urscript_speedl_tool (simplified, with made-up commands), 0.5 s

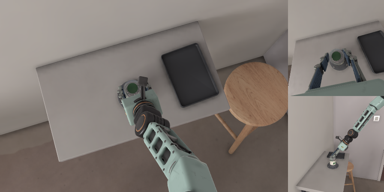R -39 1121 300, -20 79 58, 94 -1 34, 56. Camera 1226, 0 97 24, 100 0 0

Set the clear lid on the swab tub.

speedl(in_tool([-0.011, -0.001, 0.014, 0.00, 0.00, 0.00]), a=5)
rq_move(158)
